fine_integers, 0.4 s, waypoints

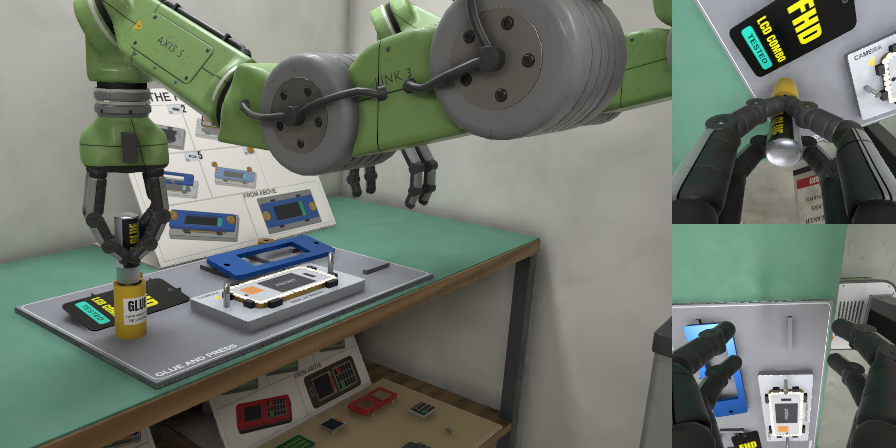R 442 -242 977, 0 0 -100, -100 0 0, 86, tips 18 -51 146, 18 51 147, -18 51 147, -18 -51 147. L 487 207 964, -1 1 -100, -44 -90 0, 0, tips 19 5 147, 18 -6 147, -18 -6 147, -18 6 147. Base. Camera -182 646 1192, 62 -75 -24, -76 -64 4
44234,-24191,97679,22137,-22236,37,8581,1841,-5101,14645,1842,5080,14668,-1842,5095,14667,-1842,-5090,14663,48664,20657,96403,-30509,7133,223,0,1888,547,14656,1842,-563,14700,-1842,-560,14690,-1842,554,14700,0,0,0

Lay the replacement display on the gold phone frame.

44246,-24206,97629,22131,-22235,27,8627,1841,-5117,14643,1842,5115,14666,-1842,5141,14666,-1842,-5123,14661,48696,20599,94306,-30470,7135,142,0,1865,-447,14164,1842,922,13989,-1842,890,13986,-1842,-924,13990,1,0,1
